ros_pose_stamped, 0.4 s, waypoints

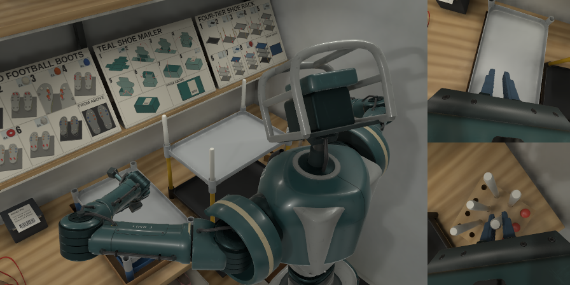R 487 -634 121, 41 -19 -89, -40 -91 1, 15. L 548 220 206, 55 -3 -84, -4 -100 1, 18. Base. Camera -310 601 1127, 60 -53 -60, -67 -74 -1
right_pose: {position: {x: 0.4874, y: -0.6342, z: 0.1213}, orientation: {x: 0.952, y: -0.200, z: 0.226, w: 0.052}}
right_gripper: {position: 0.0149}
left_pose: {position: {x: 0.5476, y: 0.2203, z: 0.2061}, orientation: {x: 0.958, y: -0.017, z: 0.285, w: 0.008}}
left_gripper: {position: 0.0183}
base: {forward: 0.0000, left: 0.0000, turn_left: 0.000}

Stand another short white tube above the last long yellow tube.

right_pose: {position: {x: 0.4872, y: -0.6337, z: 0.2846}, orientation: {x: 0.952, y: -0.201, z: 0.226, w: 0.052}}
right_gripper: {position: 0.0000}
left_pose: {position: {x: 0.5748, y: 0.0692, z: 0.1687}, orientation: {x: 0.958, y: -0.018, z: 0.285, w: 0.008}}
base: {forward: -0.0001, left: 0.0000, turn_left: 0.000}
